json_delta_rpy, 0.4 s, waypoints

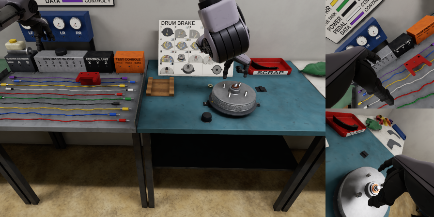R 257 -516 146, -7 1 -100, 10 -99 -2, 54, tips 15 1 124, 25 95 126, 5 44 74, -11 40 66, -27 38 59. L 335 327 260, 0 0 -100, -100 0 0, 96, tips 15 12 123, 26 -105 124, 5 -106 125, -16 -106 122, -40 -102 103. Base. Camera -586 -227 635, 78 3 -63, 3 -100 -1

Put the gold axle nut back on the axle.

{"right": {"position": {"x": 73.0, "y": 39.5, "z": -32.6}, "rotation": {"roll": -0.4, "pitch": -2.4, "yaw": 40.6}, "grip": 0.31, "thumb": {"thumb_x": 0.0, "thumb_y": 17.6, "thumb_z": -0.1}, "index": {"index_x": -1.6, "index_y": -16.1, "index_z": -0.4}, "middle": {"middle_x": 0.0, "middle_y": -0.6, "middle_z": 0.4}, "ring": {"ring_x": -0.1, "ring_y": -0.1, "ring_z": 0.0}, "little": {"little_x": 0.0, "little_y": 0.0, "little_z": 0.1}}, "left": {"position": {"x": 0.2, "y": 1.2, "z": 0.2}}, "base": {"forward": 0.1, "left": 0.1, "turn_left": 0.0}}
